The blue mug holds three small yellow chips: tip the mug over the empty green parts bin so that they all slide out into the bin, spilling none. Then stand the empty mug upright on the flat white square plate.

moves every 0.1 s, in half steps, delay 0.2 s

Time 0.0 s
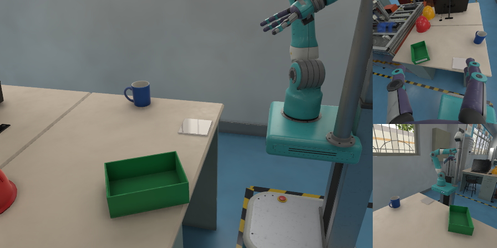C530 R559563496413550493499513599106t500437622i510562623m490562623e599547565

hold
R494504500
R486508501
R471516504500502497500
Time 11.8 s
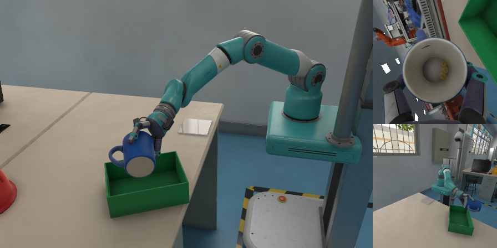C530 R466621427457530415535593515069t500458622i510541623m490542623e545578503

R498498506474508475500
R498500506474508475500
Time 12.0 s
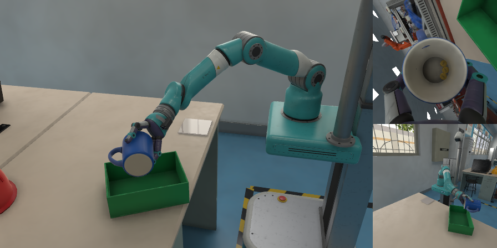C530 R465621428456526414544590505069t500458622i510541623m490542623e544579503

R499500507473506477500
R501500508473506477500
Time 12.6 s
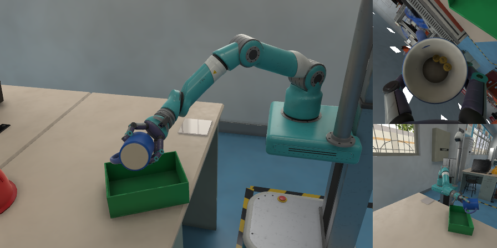C530 R465621430455512411566571476069t500458622i510541623m490542623e543582504

R501500508473500485500
R499500507479500490500
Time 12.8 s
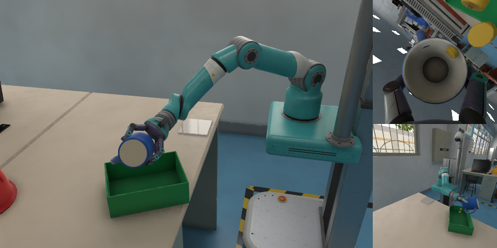C530 R465621431455506411571562468069t500458622i510541623m490542623e542583505

R499500504488500495500
hold
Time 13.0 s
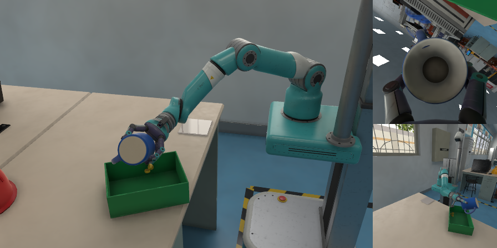C530 R465621431455500411574555463069t500458622i510541623m490542623e541585505

R502498501497500500500
hold
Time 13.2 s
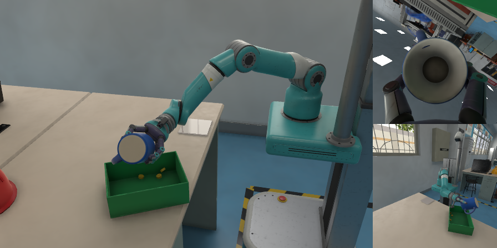C530 R465621432455497411575553461069t500458622i510541623m490542623e540586505

hold
hold
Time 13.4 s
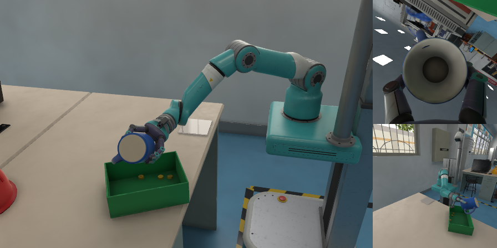C530 R465621432455497411575553460069t500458622i510541623m490542623e540586505

hold
R500496500505502504500
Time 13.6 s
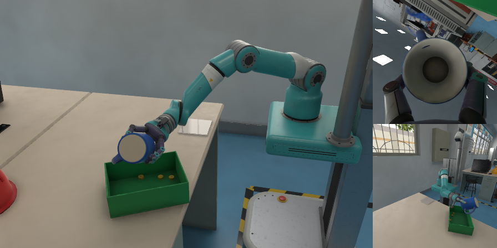C530 R465621432455496411575553460069t500458622i510541623m490542623e540586505

R502492501509502508500
R505488507515504516500
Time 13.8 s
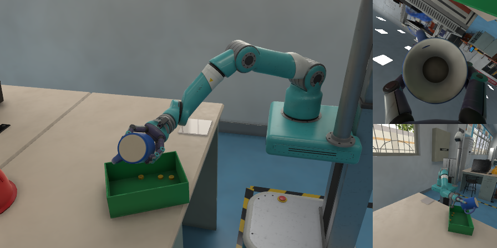C530 R465621432455497411575553461069t500458622i510541623m490542623e540586505

R505486512522506521500
R509486521527508523500
